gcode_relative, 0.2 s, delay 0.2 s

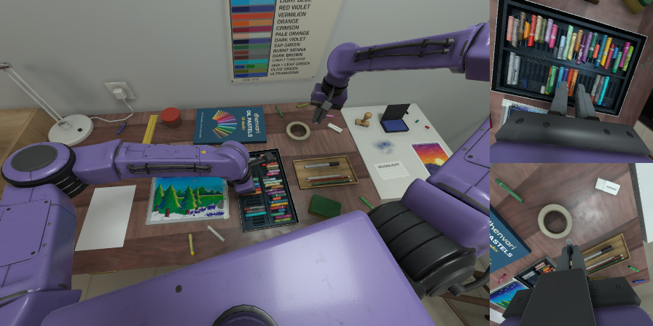R 475 -398 141, 0 0 -100, -52 -85 0, 9. L 325 -104 59, -2 -26 -96, -100 9 -1, 19. Base. Head -17 61. Camera 113 -20 636, 47 -14 -87, -29 -96 0

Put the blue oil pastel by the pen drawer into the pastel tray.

T1 G91 G1 X0.0 Y0.0 Z0.0 A0.0 B0.0 C0.0 S0.0
T2 G91 G1 X27.4 Y49.7 Z0.1 A-0.8 B-0.1 C15.0 S65.4
